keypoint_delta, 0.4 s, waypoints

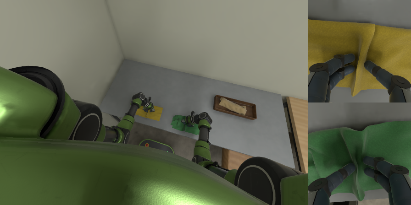R 287 987 239, 0 100 0, 96 0 -29, 14, tips 0 -17 145, 12 15 146, -12 15 146. L -48 987 363, 0 100 0, 96 0 -27, 16, tips 0 17 146, 12 -17 147, -12 -16 147. Base. Head 18 66. Camera 1805, 0 91 41, 100 0 0

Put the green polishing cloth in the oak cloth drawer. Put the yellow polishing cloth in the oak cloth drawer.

R499503500512500496491500502t500506500i500494500m500495500 L500503499486501502512500495t500493500i500507500m500507500 B500500500
